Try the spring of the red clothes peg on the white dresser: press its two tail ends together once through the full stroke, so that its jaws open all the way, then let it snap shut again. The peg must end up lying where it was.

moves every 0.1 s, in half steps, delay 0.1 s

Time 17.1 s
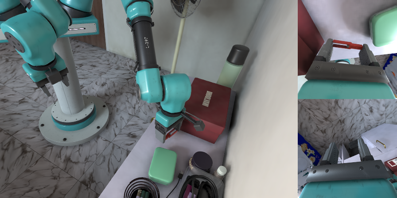C540 R430593368495594535566477572045 L527621349504600494426499432072

R509530572567494474500 L449426511508488514500
R529514567564496460500 L435414508513486521500
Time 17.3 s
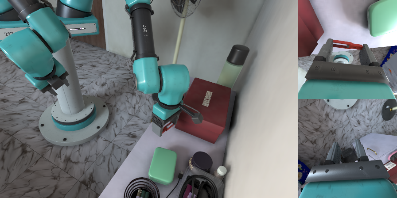C540 R431597376502582557561454565040 L522613350499600497430497429072

R543502556557500450500 L426410508515484527500
R552492542550504443500 L416404506514486528500
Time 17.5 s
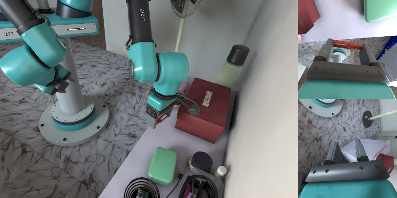C540 R434597381512571570553436556040 L516605351493600501433496426072

R561482527543508438500 L414404506514488531500
R565474512536514431500 L409398508514490531500
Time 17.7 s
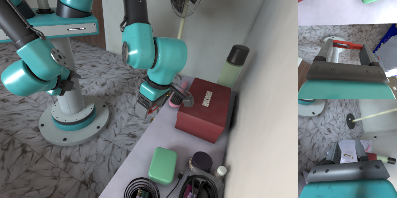C540 R442596386531548582532414539040 L504592352479598506439492421072

R564470499529520430500 L411402509514492531500
R562466486523524430500 L411400509511494531500
